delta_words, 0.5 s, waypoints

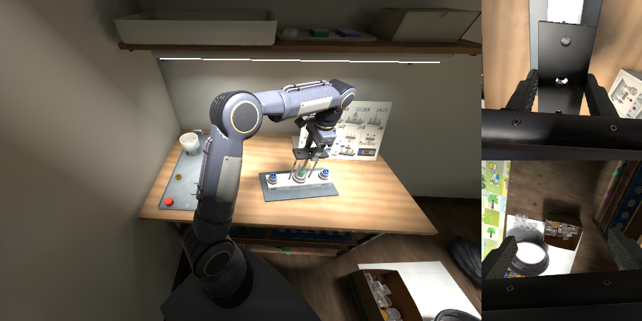R 493 406 -55, 0 100 0, -32 0 95, 110. L 268 430 440, 0 100 0, -10 0 100, 54. Base. Head 43 47. Camera 647, 0 73 68, 100 0 0

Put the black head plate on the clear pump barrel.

R right 0 tipaway 0 L down 13 tipaway 0 close 6 B500500500
